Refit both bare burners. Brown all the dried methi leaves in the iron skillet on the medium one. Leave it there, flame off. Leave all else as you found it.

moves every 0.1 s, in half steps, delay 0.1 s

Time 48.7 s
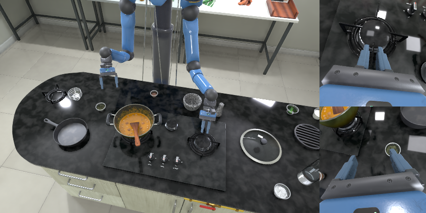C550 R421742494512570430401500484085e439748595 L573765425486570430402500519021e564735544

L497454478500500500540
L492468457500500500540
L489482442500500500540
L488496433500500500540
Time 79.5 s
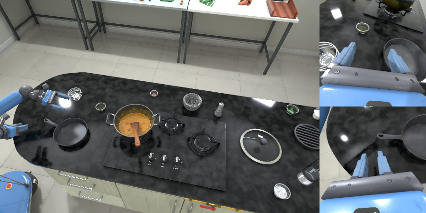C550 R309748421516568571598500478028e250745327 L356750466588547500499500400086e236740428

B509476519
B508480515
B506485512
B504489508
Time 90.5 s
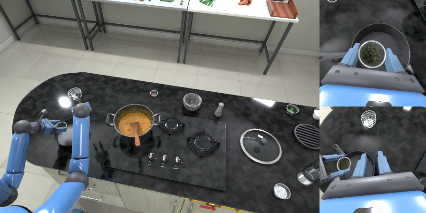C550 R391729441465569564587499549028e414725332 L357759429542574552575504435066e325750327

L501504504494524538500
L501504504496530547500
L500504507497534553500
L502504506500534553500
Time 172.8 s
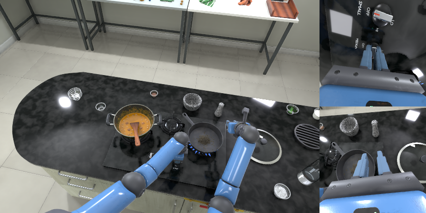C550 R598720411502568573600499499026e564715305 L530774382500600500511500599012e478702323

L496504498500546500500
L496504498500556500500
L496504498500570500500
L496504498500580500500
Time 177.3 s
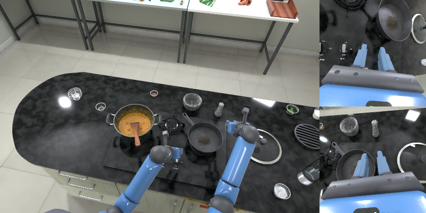C550 R598720411502568573600499499026e564715305 L528740380542577548591468472032e458735300

hold
hold
hold
hold
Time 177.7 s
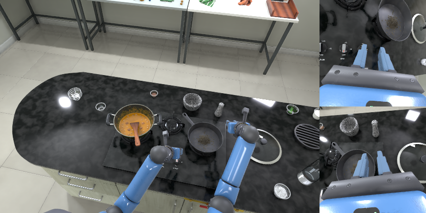C550 R598720411502568573600499499026e564715305 L528740380542577548591468472032e458735299

hold
hold
hold
hold
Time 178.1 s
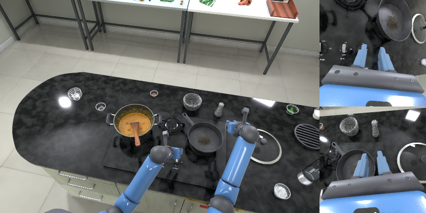C550 R598720411502568573600499499026e564715305 L528740380542577548591468472032e458735299

done
